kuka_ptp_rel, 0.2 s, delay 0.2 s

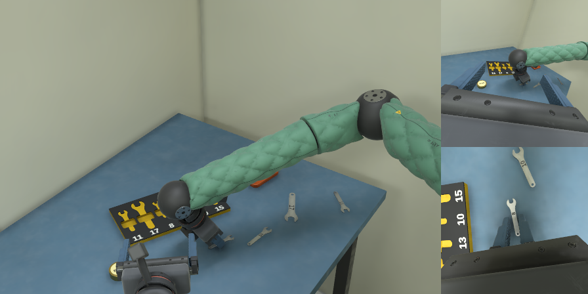R joints 89 41 -104 94 80 -104 -13, 784 -305 15, -20 -46 -86, -92 39 0, 17. L joints 32 18 -24 127 -132 60 1, 724 -21 266, 58 -80 -15, -81 -59 4, 110. Torso joints 603. Camera 211 553 1003, 45 -69 -56, -84 -54 -2

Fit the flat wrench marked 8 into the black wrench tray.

R: PTP_REL {A1 0.31, A2 0.03, A3 0.20, A4 0.14, A5 0.01, A6 -0.39, A7 -0.50}
R: GRIP(0.4)
